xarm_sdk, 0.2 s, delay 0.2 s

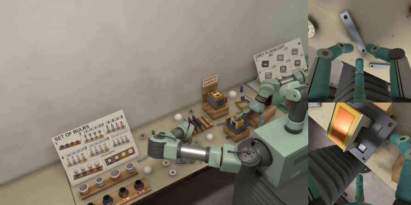R 416 -134 105, 0 50 -87, 0 -87 -50, 142, tips 0 -112 126, 62 35 147, -61 35 146. L 414 281 36, 0 0 -100, 90 -43 0, 29, tips 0 22 146, 19 -11 146, -19 -11 146. Base. Camera -520 794 1344, 72 -28 -63, -44 -89 -12
right.set_servo_cartesian([415.7, -133.6, 104.8, -150.1, 0.0, -0.2])
right.set_gripper_position(850)
right.move_thumb(0.0, -112.2, 126.1)
right.move_index(61.7, 35.1, 146.9)
right.move_middle(-61.4, 35.2, 146.4)
left.set_servo_cartesian([413.5, 281.0, 36.1, -179.9, 0.2, 64.2])
left.set_gripper_position(173)
left.move_thumb(0.0, 22.4, 146.3)
left.move_index(19.5, -11.2, 146.3)
left.move_middle(-19.5, -11.5, 146.1)
base.move(0.0, 0.0, 0.0)

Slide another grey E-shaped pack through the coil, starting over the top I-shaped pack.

right.set_servo_cartesian([386.8, -109.4, 105.7, -150.0, 0.1, -0.2])
right.move_thumb(0.0, -112.2, 126.8)
right.move_index(62.3, 34.9, 146.9)
right.move_middle(-61.4, 35.4, 146.3)
left.set_servo_cartesian([413.5, 281.4, 36.0, -179.9, 0.2, 64.3])
left.set_gripper_position(176)
left.move_thumb(0.0, 22.6, 146.3)
left.move_index(19.5, -11.7, 146.2)
left.move_middle(-19.7, -11.7, 146.2)
base.move(0.0, 0.1, 0.0)
